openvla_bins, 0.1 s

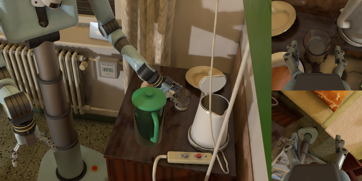R -338 221 1047, 1 77 63, -83 36 -42, 104. L 221 36 1547, 75 53 40, -4 64 -77, 104. Camera 1075, -1 -77 -64

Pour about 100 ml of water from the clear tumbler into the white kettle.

128 128 128 128 128 128 255 132 130 130 128 128 128 254
